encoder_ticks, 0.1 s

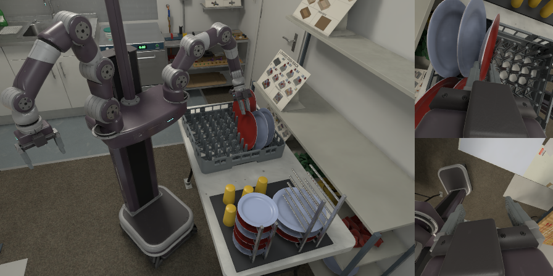R joints 75 -8 13 122 0 52 -75, 126 -444 440, 0 -1 -100, 0 -100 1, 94. L joints 79 38 29 93 -122 -42 28, 255 532 223, 55 -17 -82, -35 -94 -5, 22. Torso joints 804. Base. Camera 955 -538 1083, -52 56 -65, 72 70 3
2906,1957,2201,3435,2046,2643,1190,94,2949,2476,2373,3102,665,1568,2363,22,804,0,0,2048

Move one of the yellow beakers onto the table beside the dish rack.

2907,1958,2201,3435,2047,2643,1189,94,2976,2440,2357,3126,632,1543,2377,22,804,0,0,2048
